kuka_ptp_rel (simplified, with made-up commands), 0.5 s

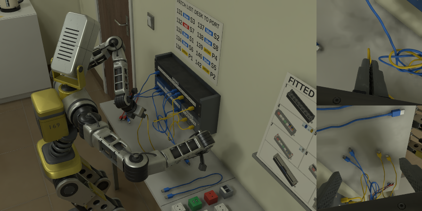R joints 87 80 -88 86 -59 85 97, 414 -389 186, 1 53 -85, -100 3 0, 100. L joints 114 -3 -118 118 -107 85 149, 381 13 152, 60 25 -76, 44 -90 5, 3. Torso joints 375. Base. Camera -209 -1341 1245, 37 73 -57, 89 -45 0

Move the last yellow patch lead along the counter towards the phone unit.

R: PTP_REL {A1 -0.07, A2 0.00, A3 -0.04, A4 0.04, A5 -0.02, A6 -0.11, A7 -0.02}
L: PTP_REL {A1 -6.95, A2 3.63, A3 -3.98, A4 -2.63, A5 0.33, A6 -5.44, A7 2.76}
L: GRIP(0.0)
